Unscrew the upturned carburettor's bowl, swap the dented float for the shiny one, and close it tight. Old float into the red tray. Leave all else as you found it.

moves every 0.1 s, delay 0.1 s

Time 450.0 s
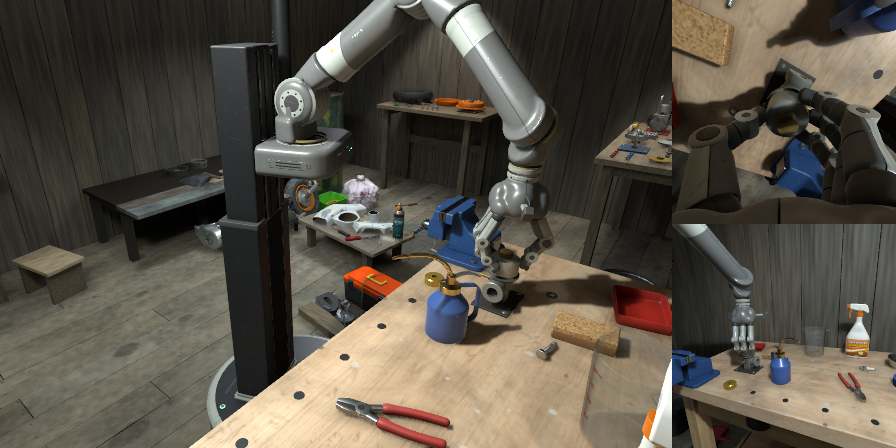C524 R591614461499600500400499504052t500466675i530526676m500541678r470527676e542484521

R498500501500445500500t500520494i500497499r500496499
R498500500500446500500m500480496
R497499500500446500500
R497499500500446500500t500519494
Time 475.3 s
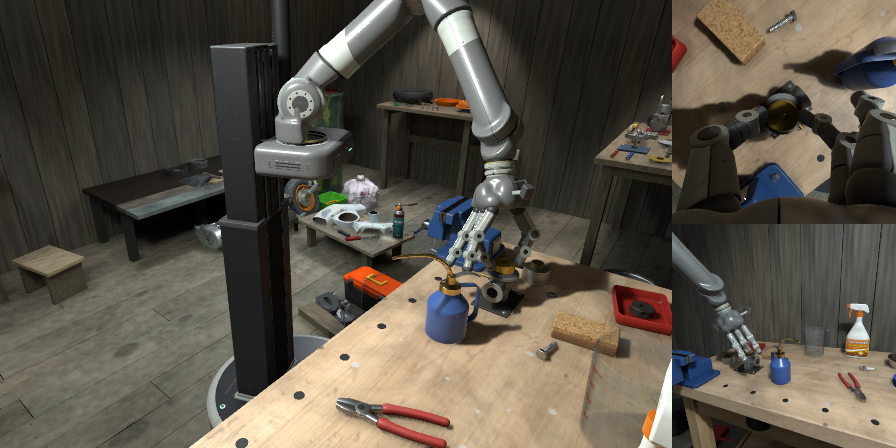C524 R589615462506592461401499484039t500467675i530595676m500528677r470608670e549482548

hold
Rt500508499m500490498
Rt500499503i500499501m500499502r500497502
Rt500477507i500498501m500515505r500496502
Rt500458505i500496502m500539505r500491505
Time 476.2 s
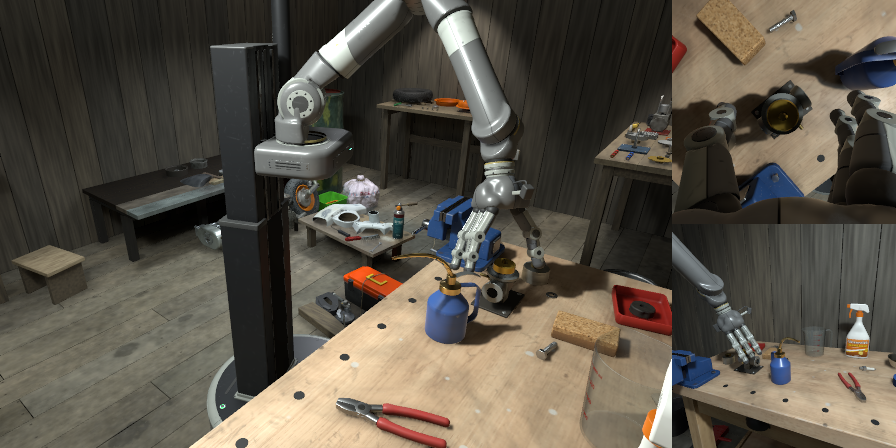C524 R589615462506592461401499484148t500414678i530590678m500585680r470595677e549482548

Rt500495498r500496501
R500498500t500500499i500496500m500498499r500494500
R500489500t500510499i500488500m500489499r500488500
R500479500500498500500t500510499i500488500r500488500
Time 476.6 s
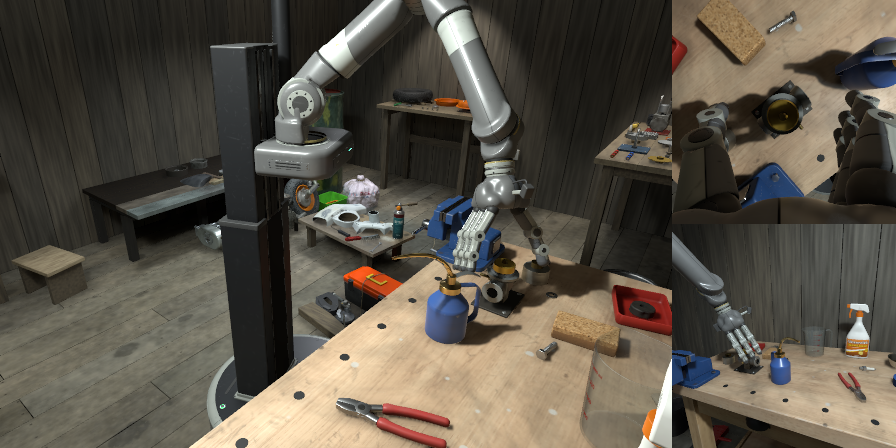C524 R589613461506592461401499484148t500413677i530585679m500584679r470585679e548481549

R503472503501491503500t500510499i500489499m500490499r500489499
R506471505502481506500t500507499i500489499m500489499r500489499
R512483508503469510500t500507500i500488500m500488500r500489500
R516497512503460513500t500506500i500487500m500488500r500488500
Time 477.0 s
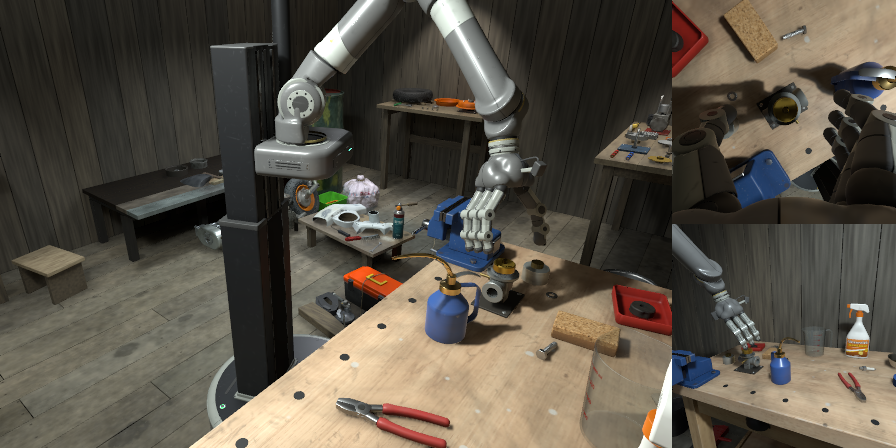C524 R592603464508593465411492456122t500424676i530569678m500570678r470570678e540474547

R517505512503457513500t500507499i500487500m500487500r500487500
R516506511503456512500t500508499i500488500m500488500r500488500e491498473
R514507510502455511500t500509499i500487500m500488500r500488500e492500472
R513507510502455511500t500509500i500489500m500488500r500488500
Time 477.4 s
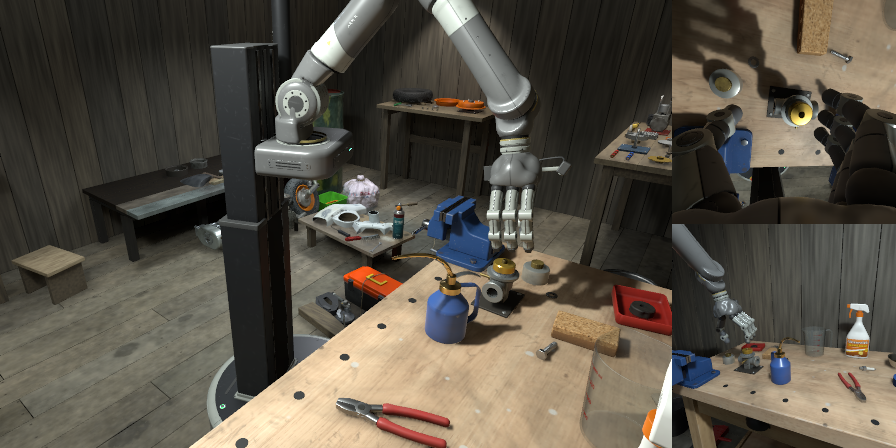C524 R599605469510596474462480410099t500433676i530554678m500555678r470555678e537474536

R513507510502455510500t500510500i500495500m500495500r500495500
R513507510503455509500t500511500i500496500m500495500r500495500
R512507509503455509500t500512500i500498500
R513508509502455509500t500511500
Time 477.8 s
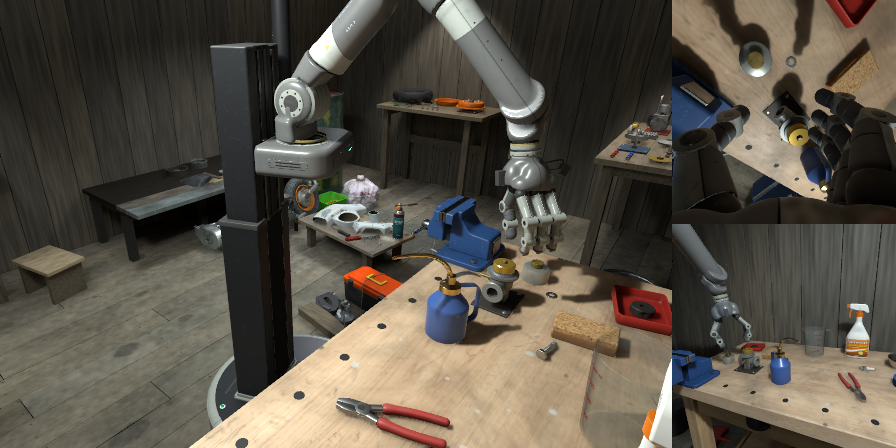C524 R605609474509598484532482407080t500444676i530547678m500548678r470548678e536476526

R514508509502455507500t500506500i500496500m500495500r500495500
R513509510503454507500i500499500m500499500r500499500
R513509510503454507500t500506500i500497500m500497500r500497500
R515509510503455506500t500502500i500501500m500502500r500502500
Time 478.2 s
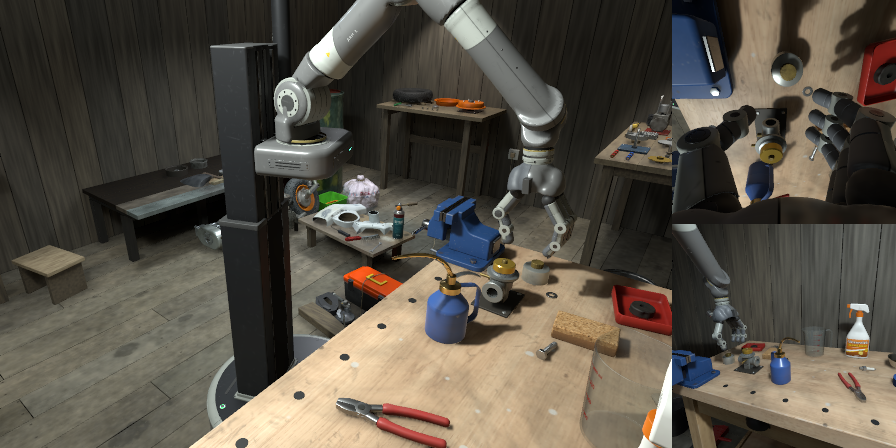C524 R611612479505600493586492450071t500450676i530545678m500545678r470545678e538482517

R516510511503456505500
R515511511503459504500m500502500r500502500
R511512509503469503500
R507511506502481502500
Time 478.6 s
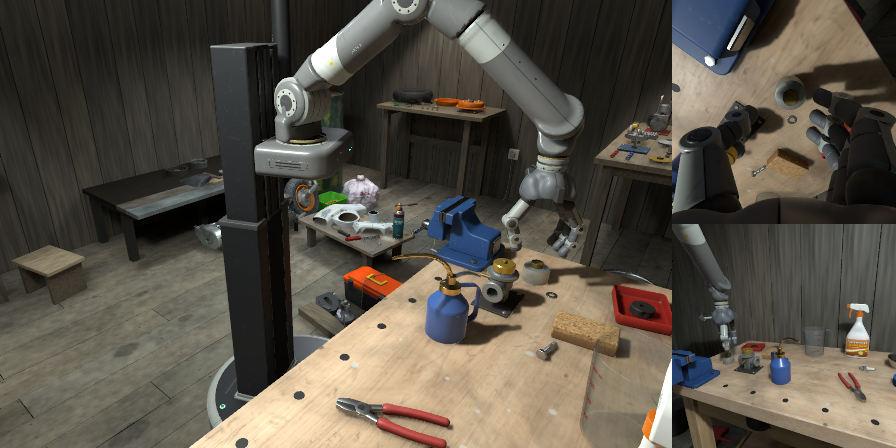C524 R617617483500600499600500508071t500452676i530546678m500546678r470546678e541490510

R504507503501491500500
hold
hold
hold
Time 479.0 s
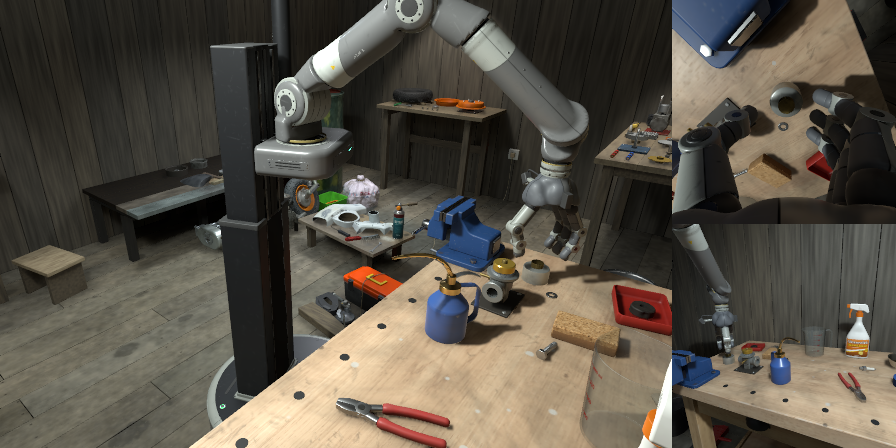C524 R618619484500600500599500516071t500452676i530546678m500546678r470546678e542492509

R500508500
R500518500
R501524500
R501525499
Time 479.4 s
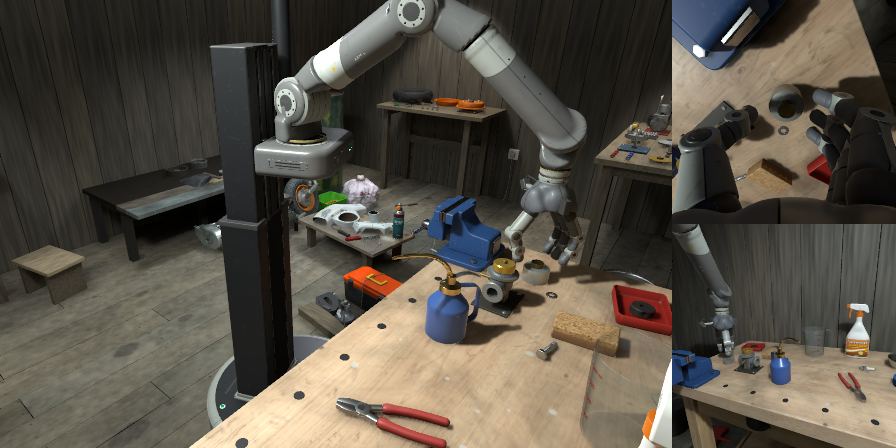C524 R618626484500600501599500516071t500452676i530546678m500546678r470546678e544496508

R500520499
R500513499
R500507500
R500504500
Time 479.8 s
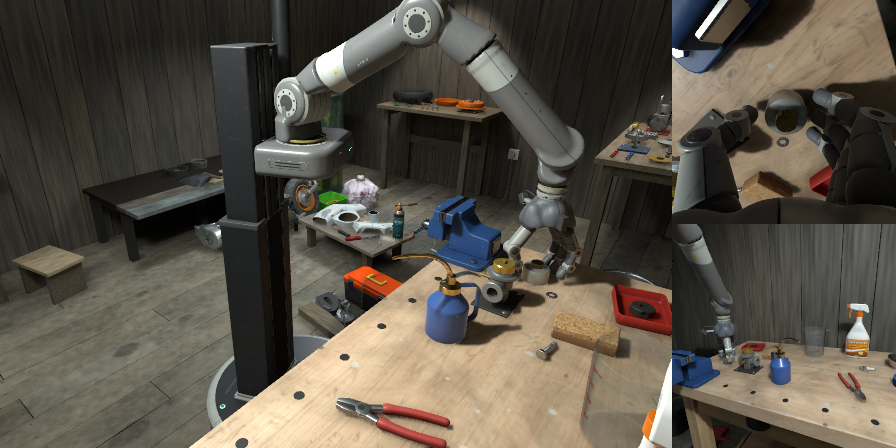C524 R618632484500600500599500516071t500452676i530546678m500546678r470546678e547500507

hold
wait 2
Rt500504500i500496500m500496500r500496500
Rt500512500i500488500m500488500r500488500
Rm500488500r500488500
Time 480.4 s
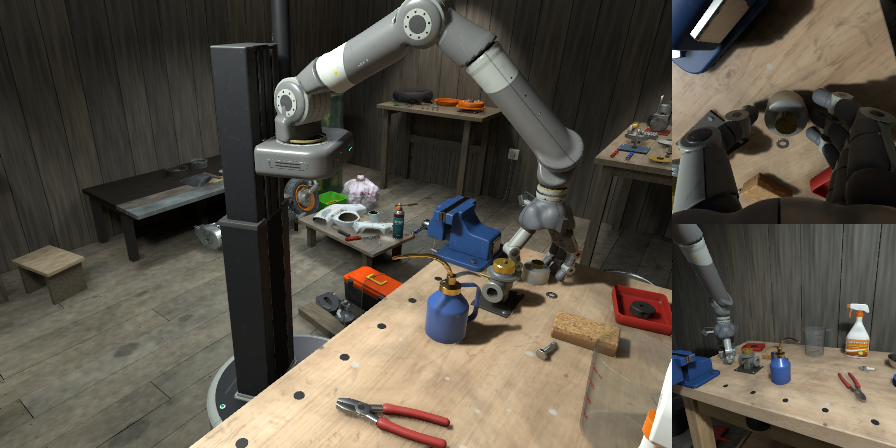C524 R618633484500600500599500516064t500455676i530542678m500543678r470542678e547500507

Rt500512500i500489500m500488500r500488500
Rt500501500i500501500m500501500r500501500
Rt500510497i500499499m500495498r500499499
Rt500520494i500494498m500489497r500495498
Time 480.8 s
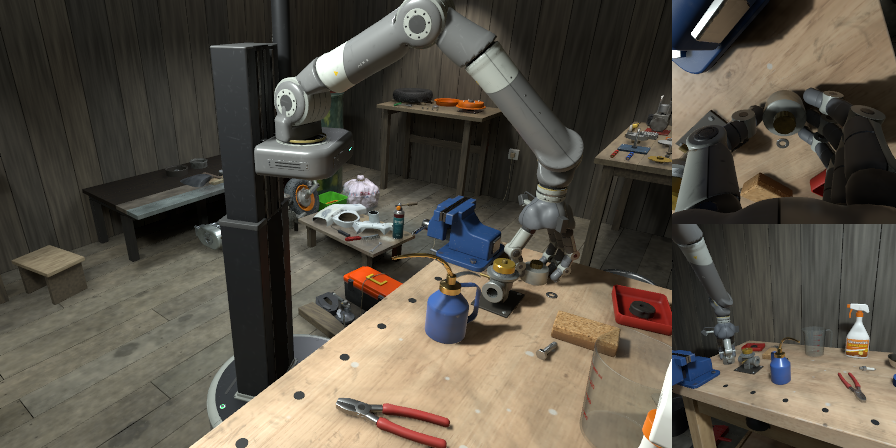C524 R618633484500600500599500516055t500461676i530535678m500539678r470535678e547500507

Rt500525492i500490497m500485496r500490497
Rt500521493m500483496
Rt500523493i500489498m500473494r500490498
Rm500472494
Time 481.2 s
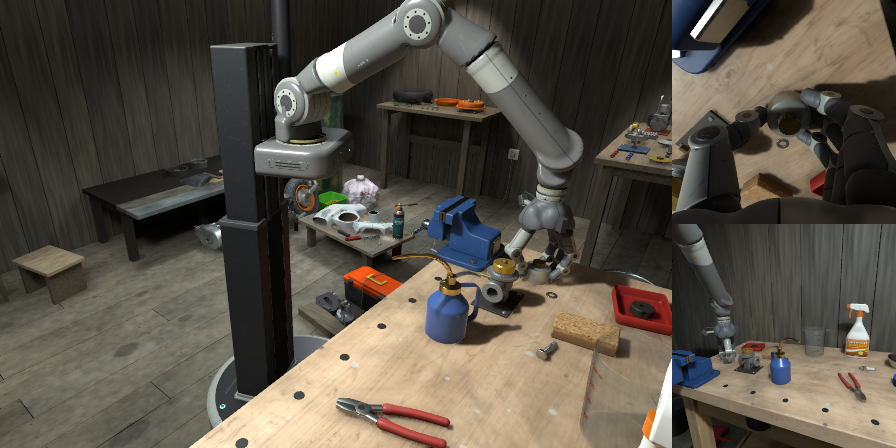C524 R618633484500600500599500516052t500467674i530529676m500542678r470529676e547500507

Rm500472494
Rr500493499
R500499500t500522493i500493498m500475495r500495499
R500493500500499500500t500521494i500494499r500496499
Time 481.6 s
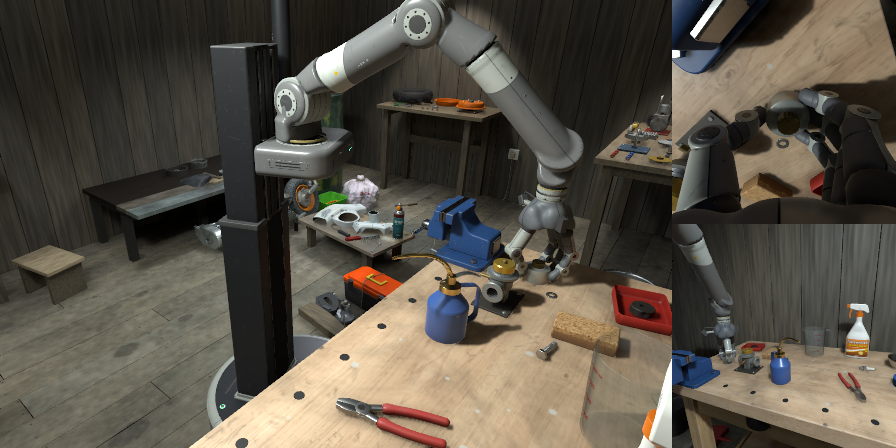C524 R618633484500600500599500516052t500466675i530527676m500541678r470527676e547500507

R500486500500496500500t500520494m500476495
R500475500500486500500r500496499
R499466500500475501500t500519494i500494498
R496461497500464501500t500518495i500495498m500477495r500497499e480484493
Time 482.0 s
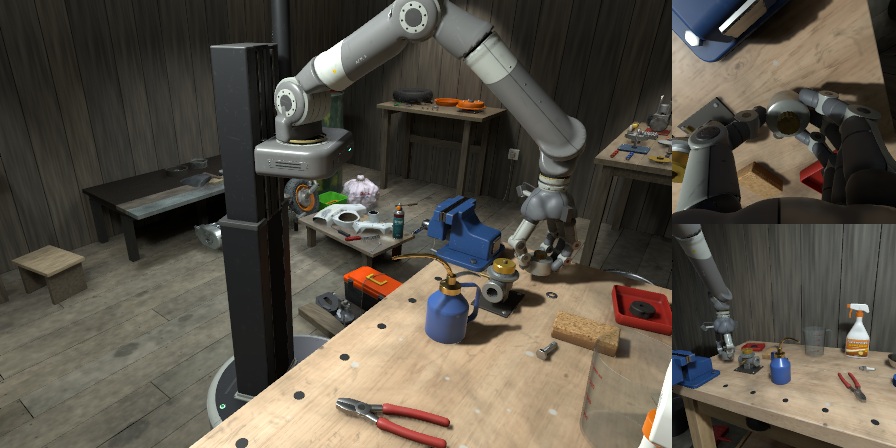C524 R619622484500600500593500536052t500466675i530527677m500541678r470527676e543494507

R492461494501457501500
R486467488502456500500
R482474484502457500500
R478481482501457500500
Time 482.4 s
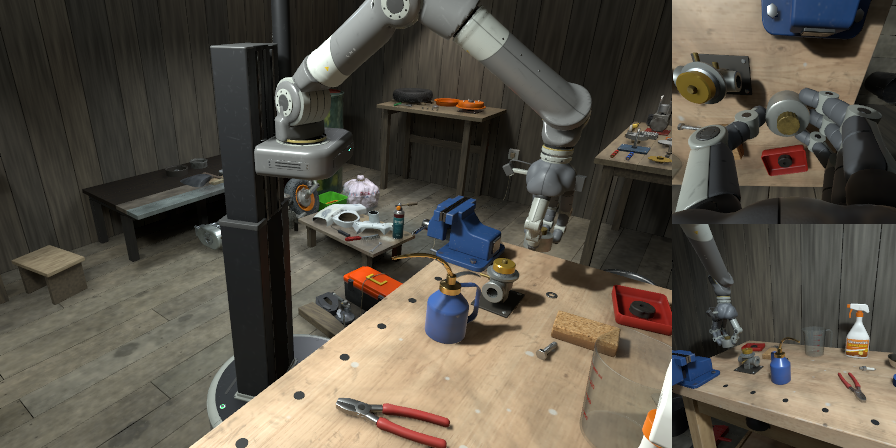C524 R613608479499600502551499586052t500466675i530527676m500541678r470527676e532488502

R476485480501456500500
R473490478501457500500
R472493476501457500500
R469495475502458500500
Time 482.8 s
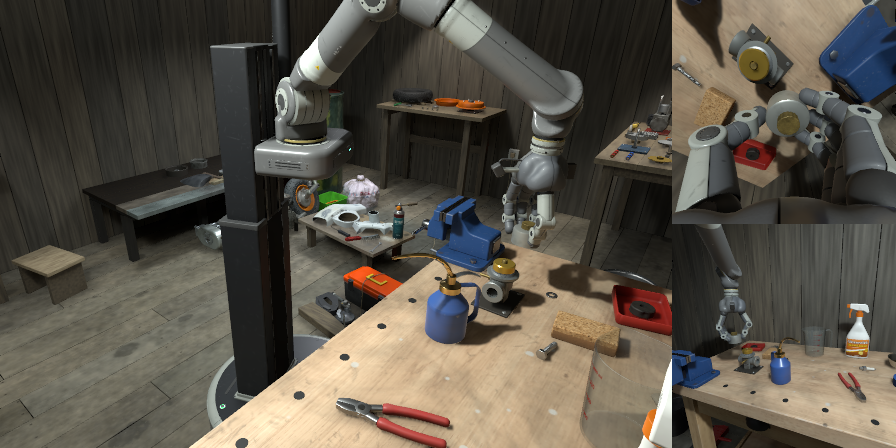C524 R601603469499600502486498599052t500466675i530527676m500541678r470527676e520485496

R468497474502460500500
R475503479501470500500
R486511489501484500500
R495510496500494500500
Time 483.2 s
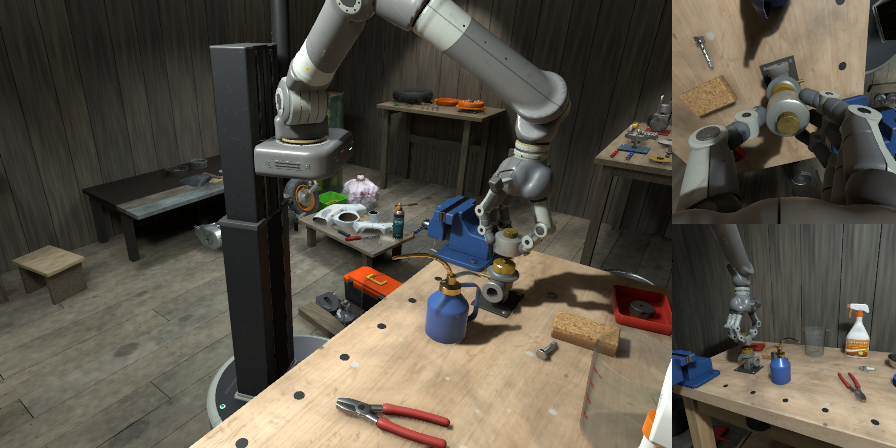C524 R591604460498600504444496583052t500466675i530527676m500541678r470527676e512486490

R499504499
hold
hold
R501505500
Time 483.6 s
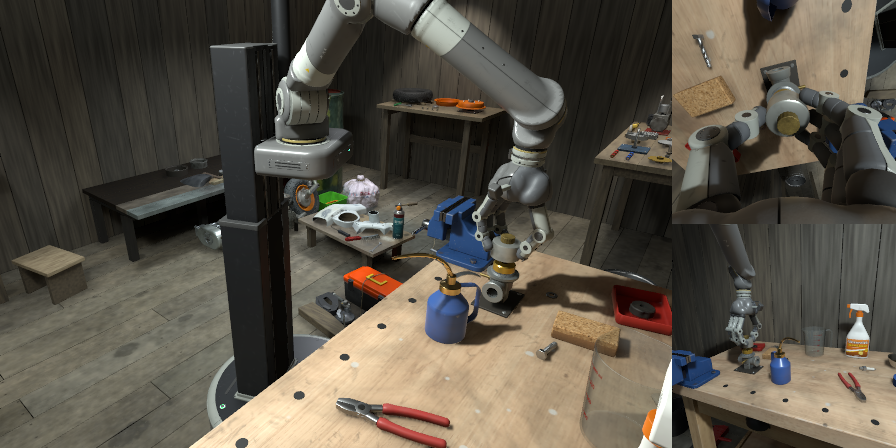C524 R590605460498600503443496582052t500466675i530527676m500541678r470527676e512487490

R501510499
R501512499
R501511500
R500510501
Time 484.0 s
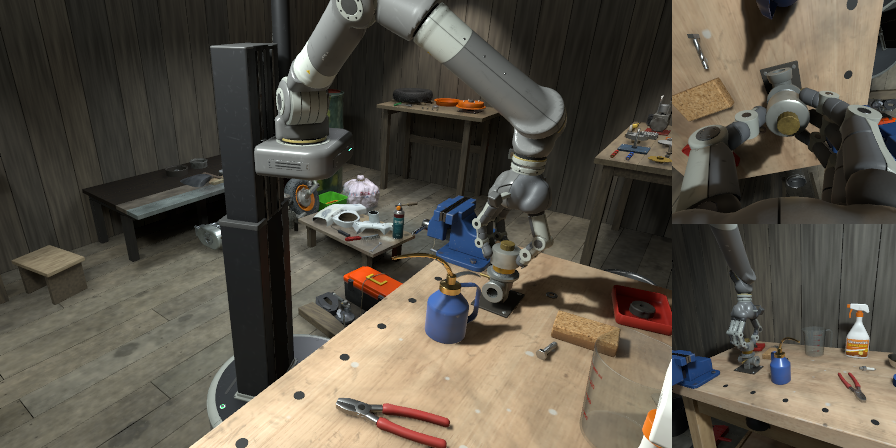C524 R591610460498600503443496582052t500466675i530527676m500541678r470527676e514489488

R500509501
R500507500
R500505499
hold
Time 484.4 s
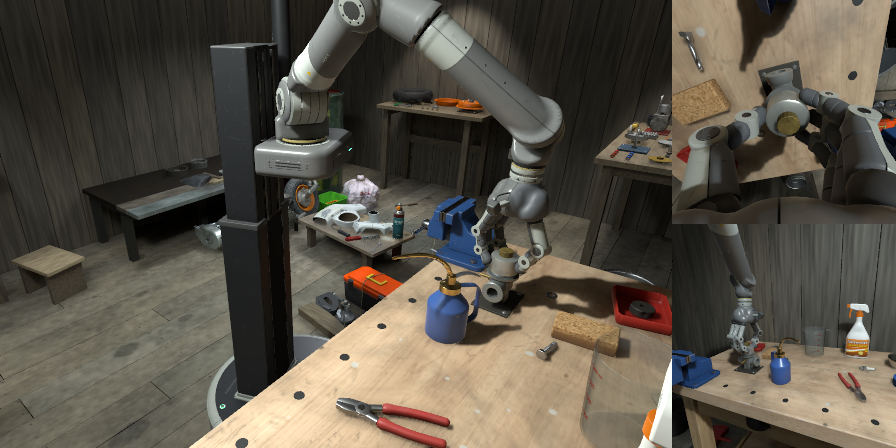C524 R591614460498600503443496582052t500466675i530527676m500541678r470527676e515491487

hold
hold
R499500499500507500500
R499500499499516500500
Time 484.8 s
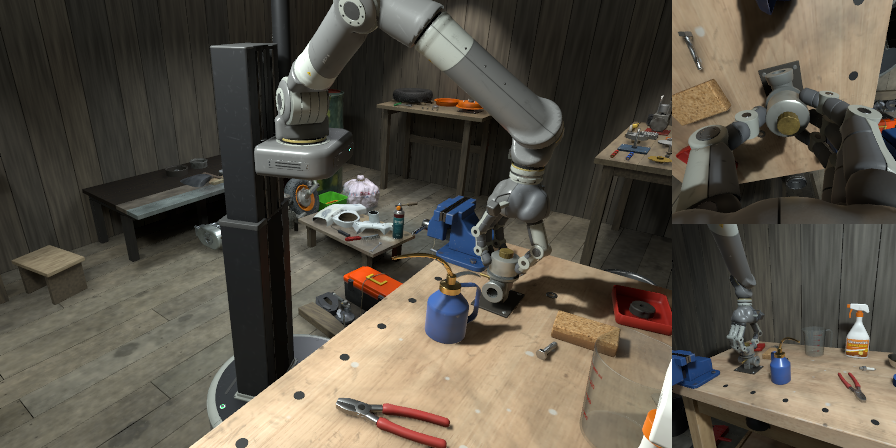C524 R591614460498600503447496585052t500466675i530527676m500541678r470527676e515491487

R499500499499526501500e502498503
R499500500499534501500
R499500500499542501500
R499500500499547501500
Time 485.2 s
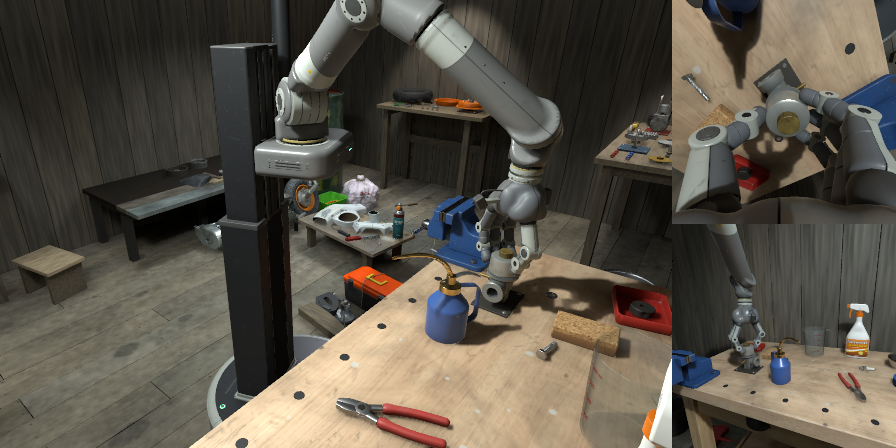C524 R590614460498600503495497600052t500466675i530527676m500541678r470527676e516489490

R499500501498550501500
R499500501498552501500
R499500501498553500500
R500500501498553500500
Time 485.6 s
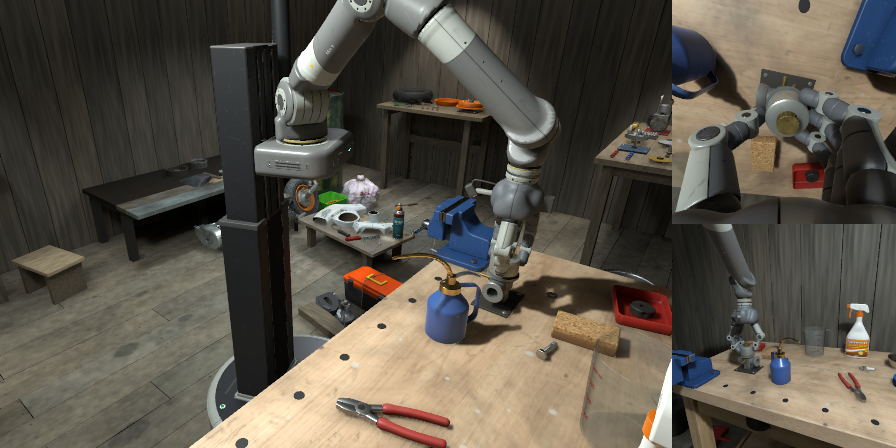C524 R589614460500600502568499574052t500465675i530527676m500541678r470527676e520485496

R500500501499553501500
R500500501499552501500
R501500501499552501500
R501500501499552501500
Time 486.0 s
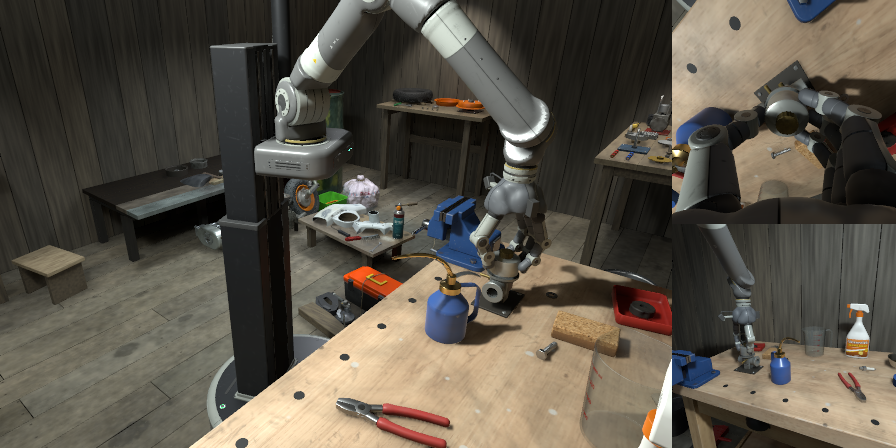C524 R589614461500600501600500501052t500465675i530527676m500540678r470527676e525483502

R501500501499553500500
R501501501499553500500
R502501501500552501500e512500512
R502500500500552501500
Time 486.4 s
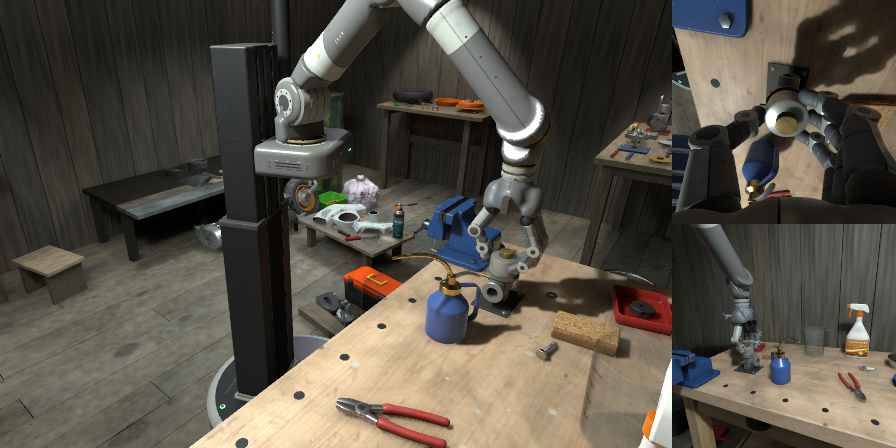C524 R589614461500600500570500428052t500465675i530526676m500540678r470526676e530481508

R502501500500553500500
R502501500500552500500
R502501499500552501500
R502501499500553501500
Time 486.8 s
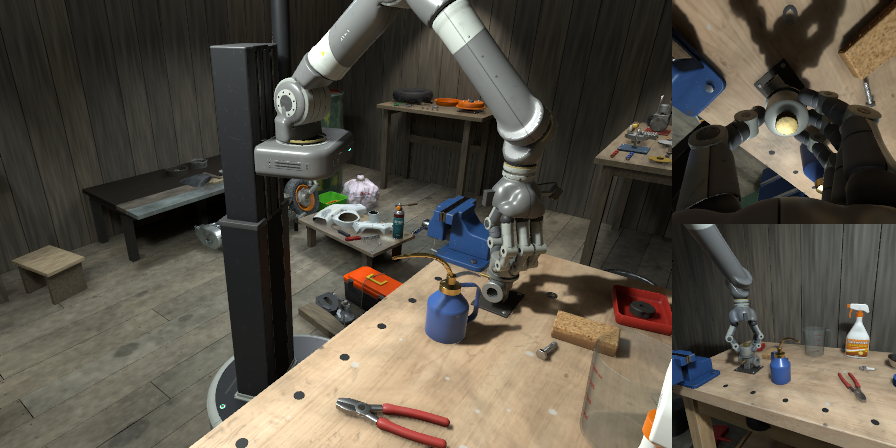C524 R590614462500600500496500400052t500465675i530526676m500540678r470526676e536482515

R502501499500553500500
R502501498500552500500
R501501498500552500500t500518495i500497500m500479496r500498500
R501501498500553500500
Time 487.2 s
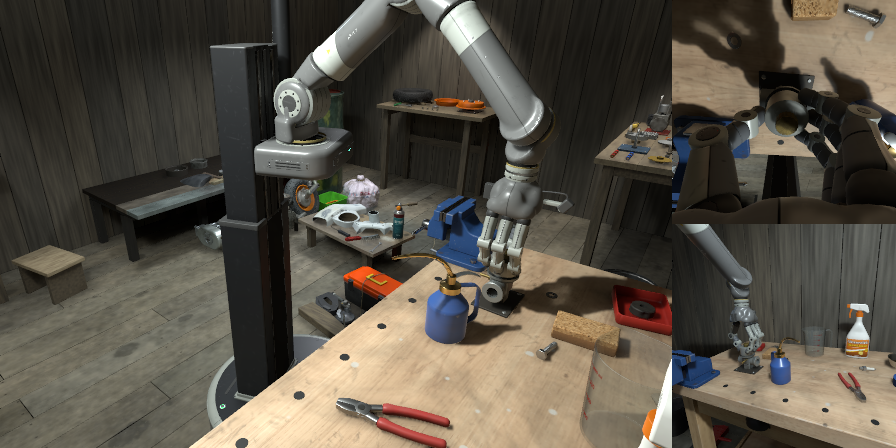C524 R591614462500600500424500435052t500465675i530526676m500540678r470526676e542484522

R500501497500553500500e512506510
R500501497500552500500
R500501497500552499500
R499501498500552500500
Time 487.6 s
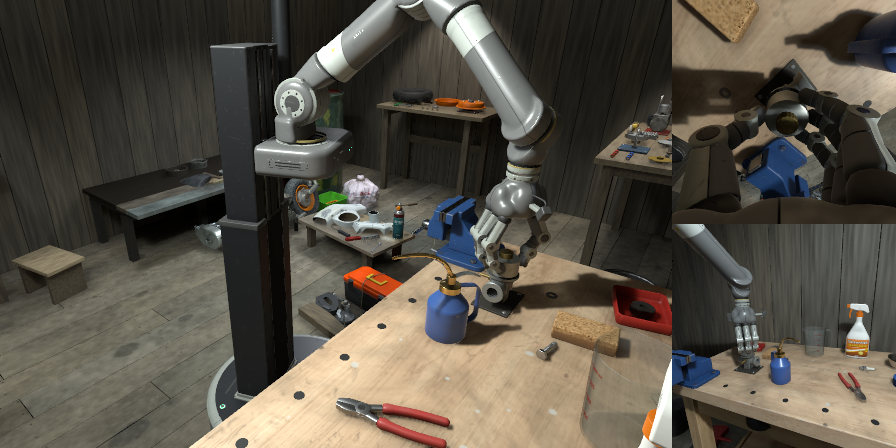C524 R591614461500600500401500510052t500465675i530527676m500540678r470527676e547486527

R499501498500552500500t500517496r500499500
R499501498500553500500
R498501498500553500500
R498501499500550500500
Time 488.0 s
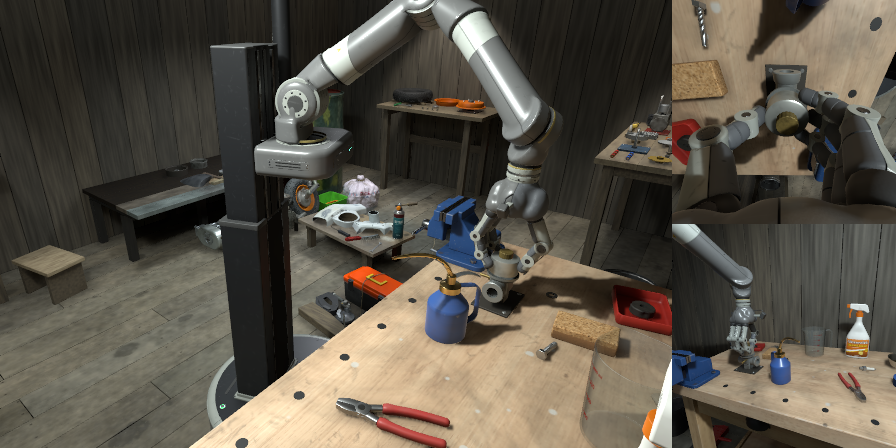C524 R591614460500600501439499580052t500465676i530527677m500540678r470527676e554491534

R499501499499532500500
R499501500499511500500t500515496i500498499m500480496
hold
hold
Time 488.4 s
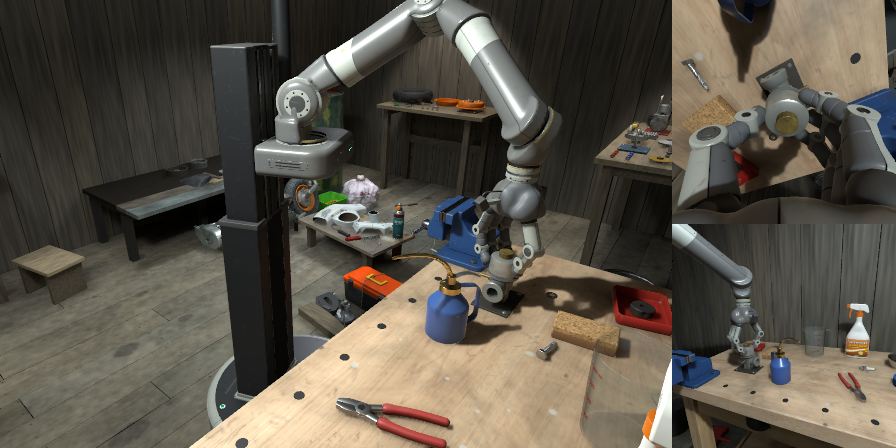C524 R590614460500600500464500593052t500465676i530527676m500540678r470527677e557494537

Rt500508498i500499500m500489498r500499500
Rt500501500m500499500r500499500
R499501500500499500500t500499500i500501500m500501500r500501500
R500501500500496500500t500498500i500503500m500502500r500503500
R500501500500488500500t500497500i500504500m500503500r500505500
R500501500500479500500t500493500i500512501m500507500r500512501
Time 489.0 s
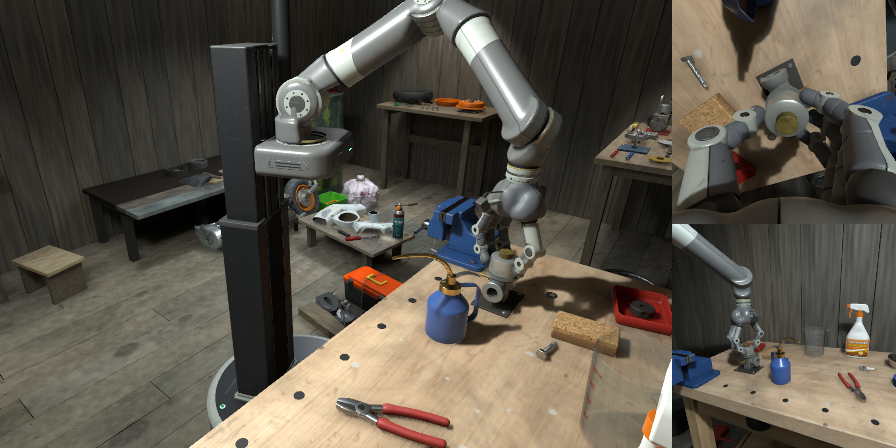C524 R590614460500600500456500590057t500462676i530530676m500543678r470529677e556493536

R500500500500466500500t500490500i500513501m500508500r500514501
R501499501500454500500t500493500i500511501m500504500e485487485
R501499501500450499500m500499500
R501499501500450499500m500495500
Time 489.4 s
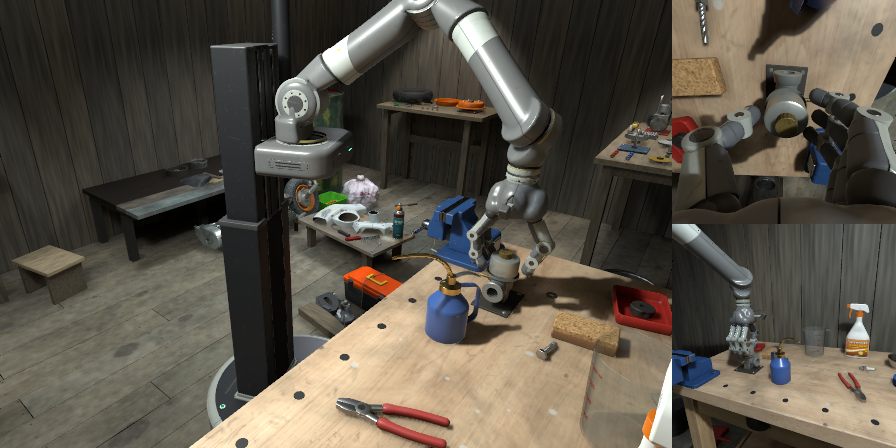C524 R591614460500600500411500546071t500454676i530542678m500549678r470542678e550488530

R500500502500449500500
R500500502500449500500i500501501r500501501
R500499501500449500500
R499499501500449500500i500501500r500501500
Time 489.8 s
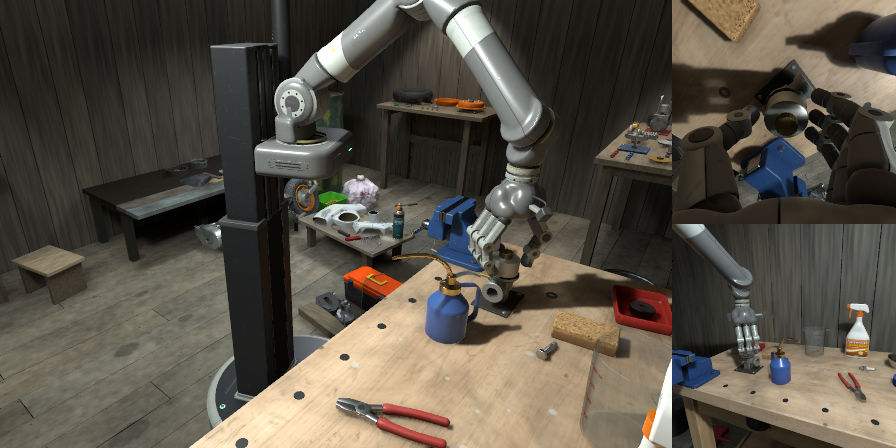C524 R591614461500600500405500469067t500454676i530544678m500545678r470544678e545485524

R499500501500450500500
R500500501500450500500
R499500501501449500500
R499499500501449500500
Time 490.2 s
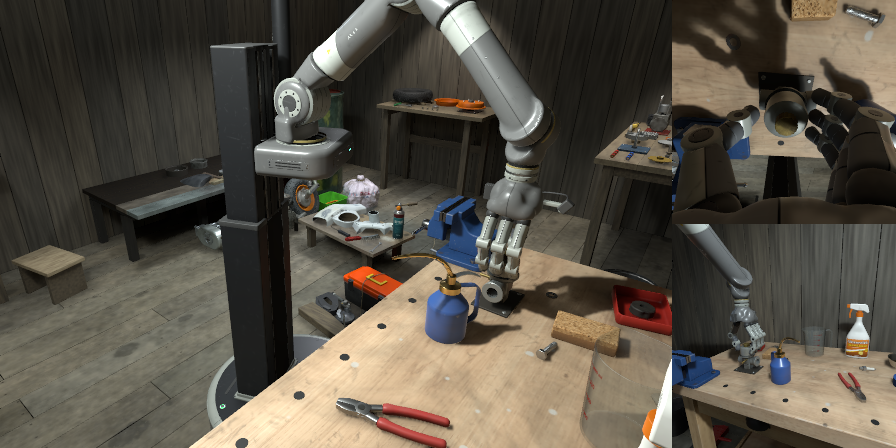C524 R590614462500600500455500410067t500454676i530544678m500545678r470544678e539483518

R499499500500449500500
R499500500500449500500
R498500500500450500500e485499483
R498500499500450500500
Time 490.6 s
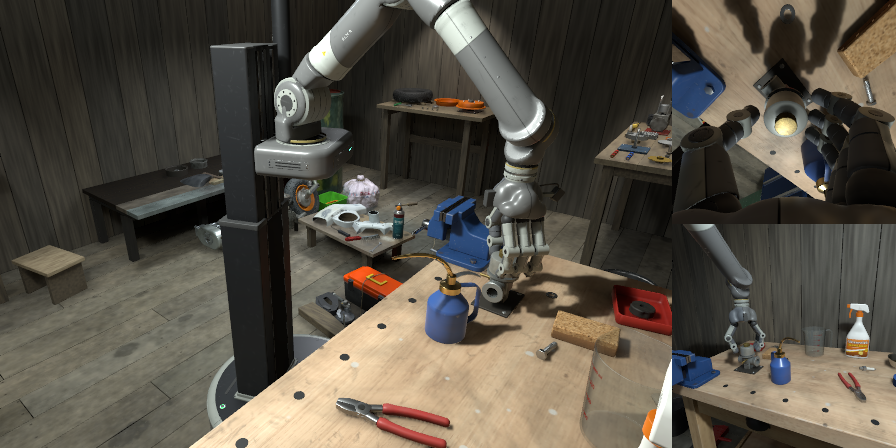C524 R590614461500600499532500405067t500454676i530544678m500545678r470544678e533482512

R498500499501449500500
R499500500501449500500
R500500499500450500500
R499500499500450500500
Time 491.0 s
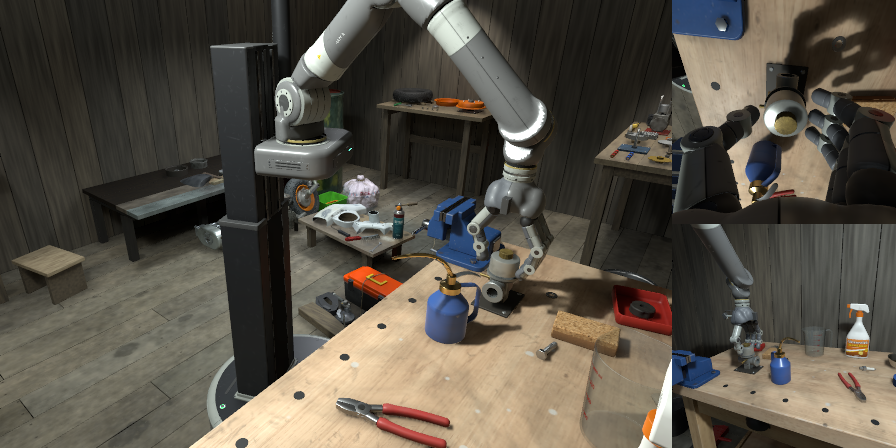C524 R589614461500600500590500456067t500454676i530544678m500545678r470544678e528482505

R499500499500449500500
R500500499500449500500
R500500499500449500500
R500500498500449500500
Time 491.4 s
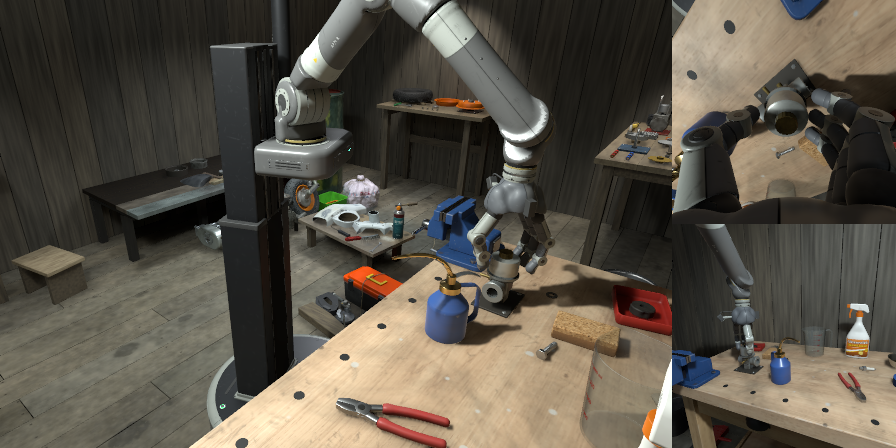C524 R589614461500600500594500534067t500454676i530544678m500545678r470544678e523483500

R501500499500450500500
R501500499500450500500
R501499499500449500500
R501499499500449500500
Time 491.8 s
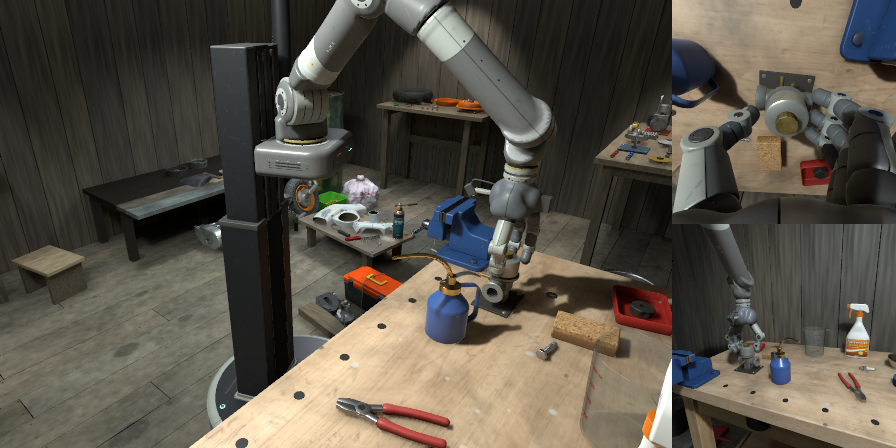C524 R590614460500600500543500590067t500454676i530544678m500545678r470544678e518485494

R501500500500449500500
R502500500500449500500
R502500500500449500500e490508487
R501500501500453500500
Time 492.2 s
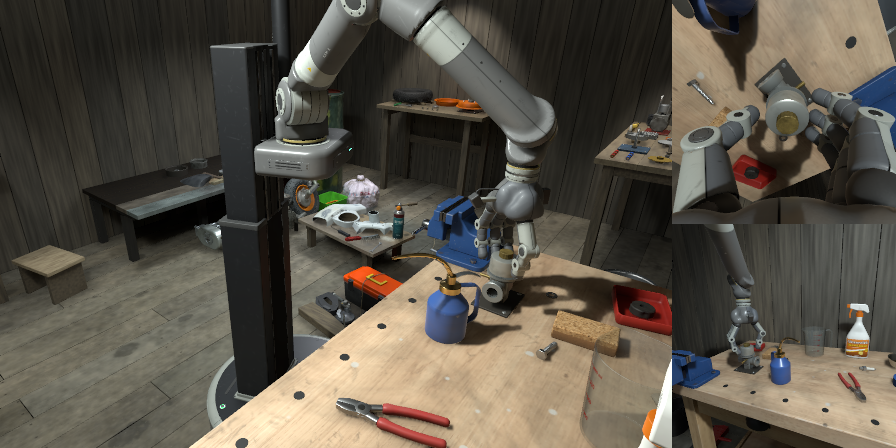C524 R590614460500600500465500594067t500454676i530544678m500545678r470544678e514489489

R500500500500472500500
R500500501500491500500
hold
hold
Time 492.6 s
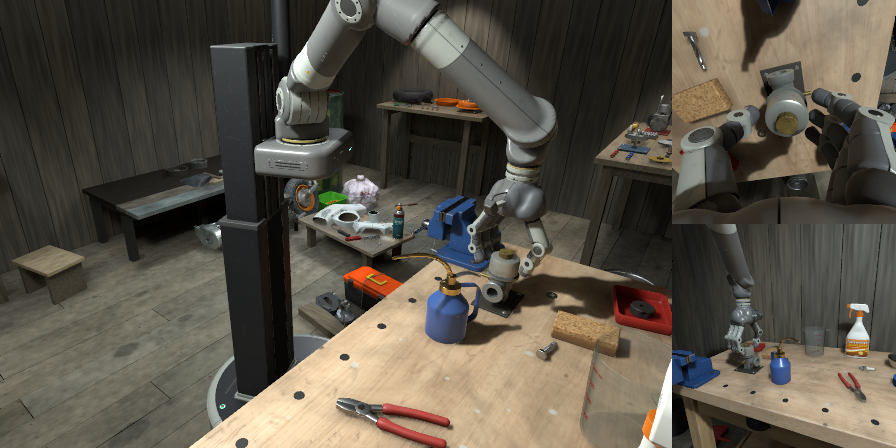C524 R590614460500600500442500582067t500454676i530544678m500545678r470544678e513489488

Rt500504500i500496500m500496500r500496500
Rt500512500i500488500m500488500r500488500
R500500500500501500500t500512500i500488500m500488500
R500500500500502500500t500501500i500501500m500499500r500501500
R501500499500504500500t500506498i500500499m500495498r500500499
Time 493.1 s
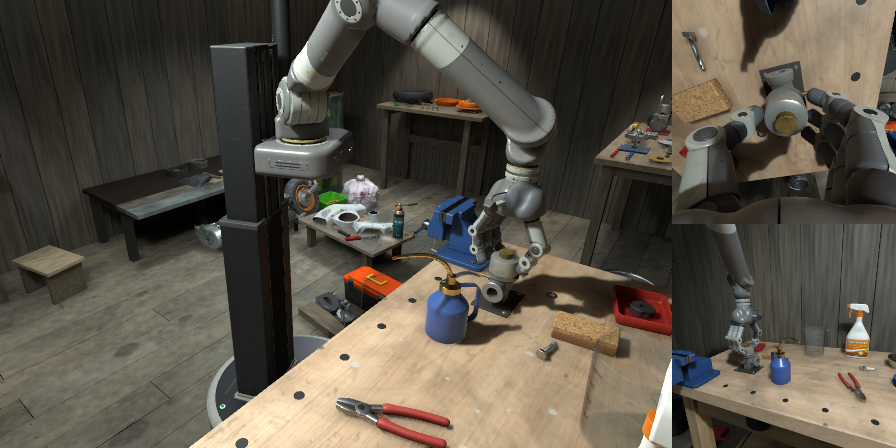C524 R590614460500600500444500583055t500462676i530534678m500540679r470535678e513489488

R500501499500508500500t500517494i500495498m500489497r500495498
R500500500500517500500t500525492i500489498m500485497r500489498
R500500500500528500500t500521493i500491498m500485497r500491498
R499499501500539500500t500525492i500489498m500478496r500489498
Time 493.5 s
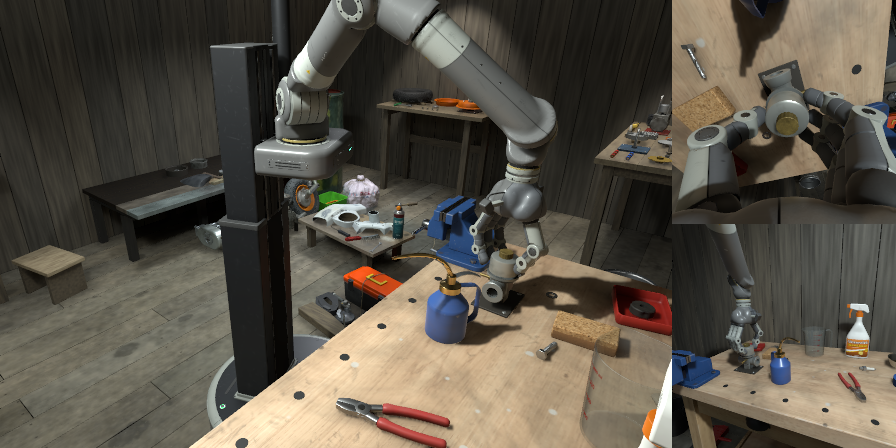C524 R590614460500600500461500592053t500466674i530530676m500542678r470530676e515489489

R498499502500548500500m500475495
R499499502499552500500
R499499502499553500500i500494499
R500499502500554500500t500524493m500476496r500494499
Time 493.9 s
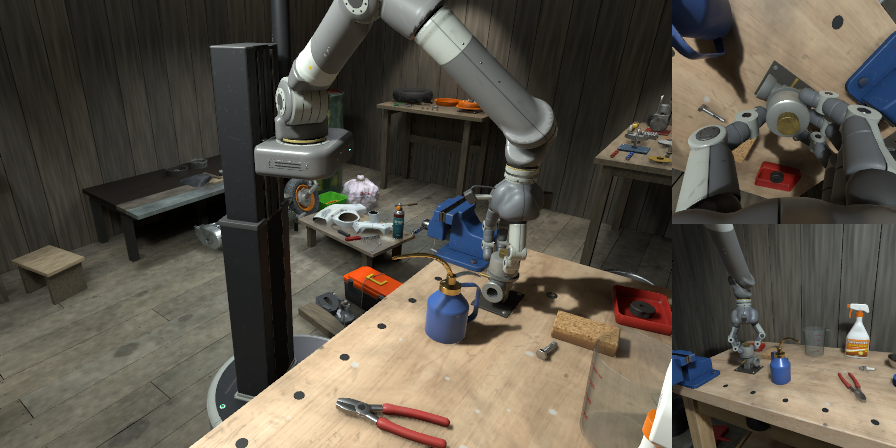C524 R589614460500600500533500594052t500466675i530527676m500542678r470527676e518485494

R500499502500554500500
R501499501500554500500t500522493i500495499m500477496r500495499e510495512
R501500501499554500500t500521494i500496499m500478496
R501500501499554501500t500521494i500497499m500479496r500496499
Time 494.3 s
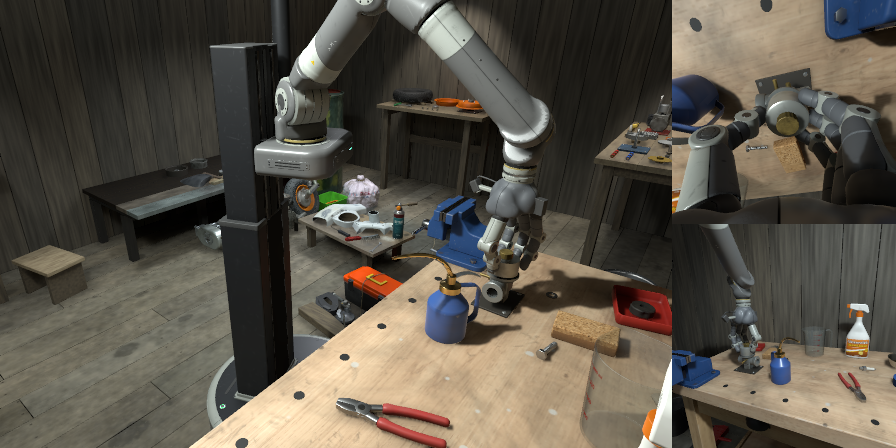C524 R589614461500600501592499540052t500466675i530527676m500541678r470527676e523483500

R502500501500554501500t500520494
R502500501500554500500t500519494m500480496r500497499
R502500500499554500500i500498499
R502500500500554500500
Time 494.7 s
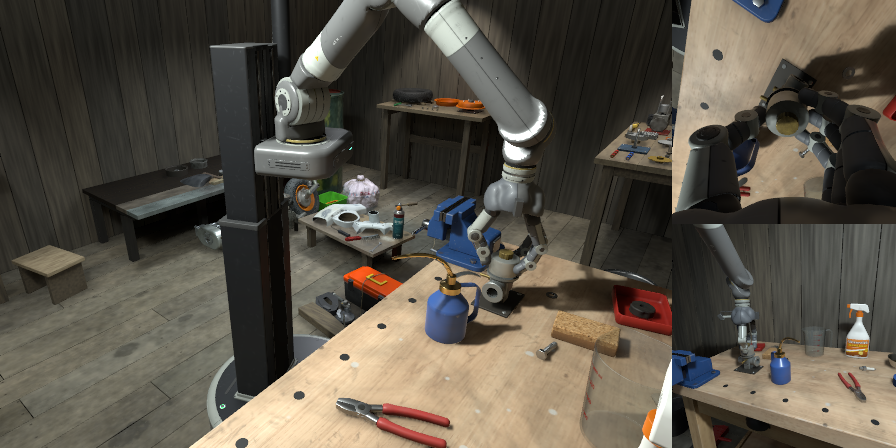C524 R589614461500600500591500459052t500466675i530527676m500541678r470527676e528482506

R502500499500554500500e511500512
R502500499500554500500
R502500499500554500500
R502500498500554501500
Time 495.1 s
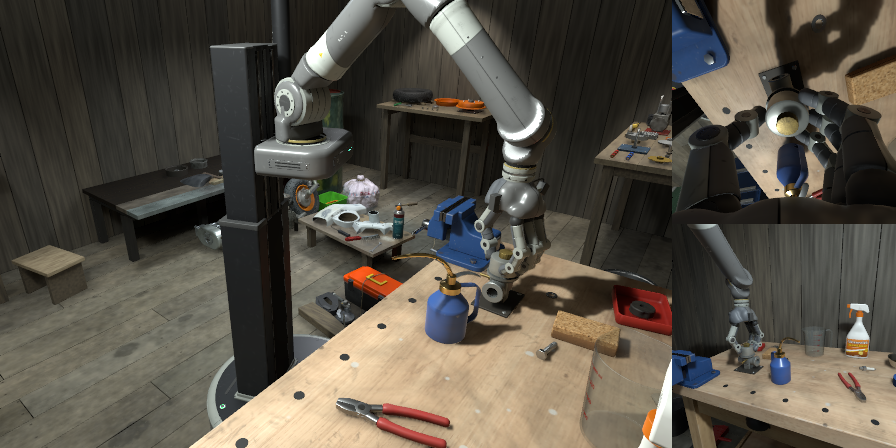C524 R590614462500600500531500405052t500466675i530527676m500541678r470527676e533481512

R501500498500554501500
R501500498500554500500
R501500498500554500500
R500500498500554500500
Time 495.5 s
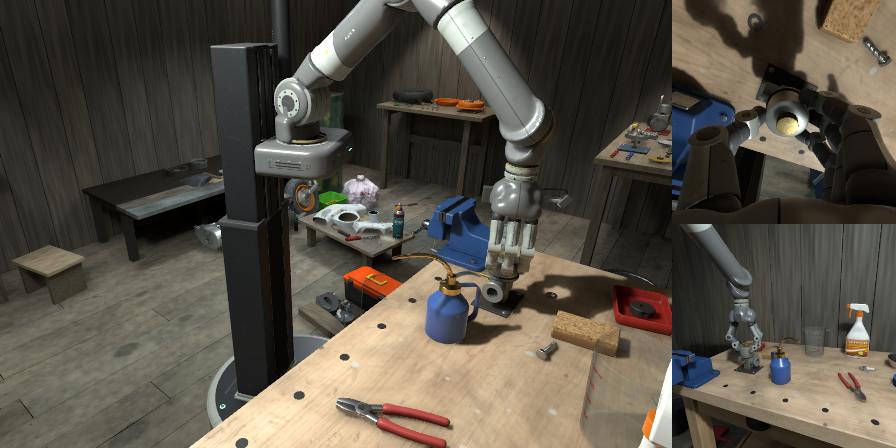C524 R591614462500600500451500413052t500466675i530527676m500541678r470527676e540483519

R500500498500554500500e512504512
R499500498500554500500
R499500498500554500500
R499500498500553500500
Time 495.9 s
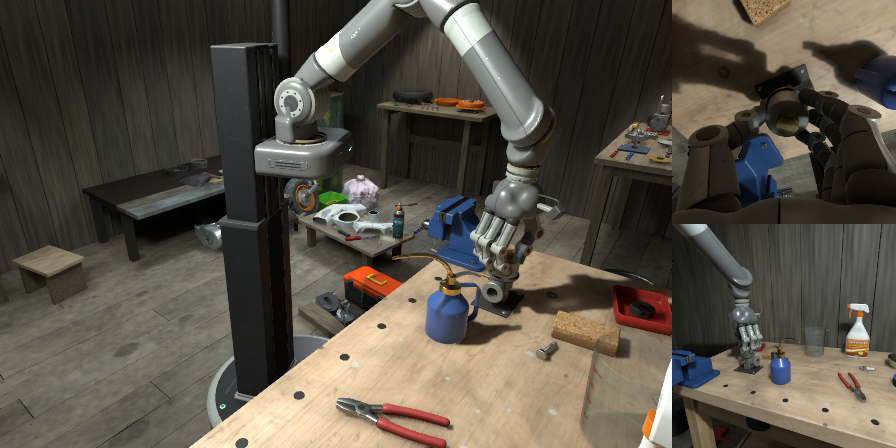C524 R591614461500600500403500478052t500466675i530527676m500541678r470527676e546485525

R498500498500553500500
R498500499500553500500
R498500499500554500500
R498500499500554500500e513511515
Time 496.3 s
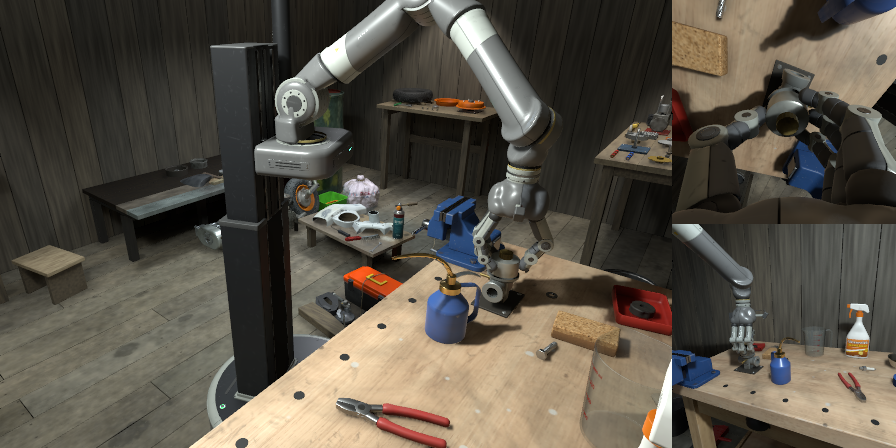C524 R591614460500600500418500557052t500466675i530527676m500541678r470527676e552490532

R498500500500551500500
R499500500500532500500
R500500501500511500500
R500500501
